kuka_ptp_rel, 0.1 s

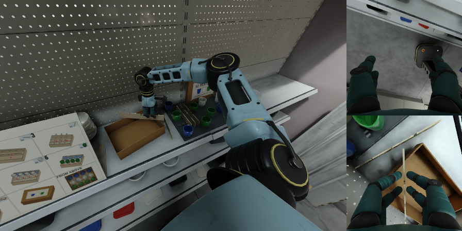R joints 111 44 -122 81 -72 76 79, 546 -282 104, 0 -1 -100, -67 75 -1, 8, tips 18 -12 131, 19 12 131, -19 12 131, -19 -12 131. L joints 128 104 -120 120 -93 101 -71, 342 441 124, 0 0 -100, 0 -100 0, 112, tips 19 66 131, 19 -66 131, -19 -66 131, -19 66 131. Torso joints 789. Base. Head -42 43. Camera 115 -54 544, 54 -49 -69, -67 -74 0

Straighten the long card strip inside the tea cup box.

R: GRIP(0.0)
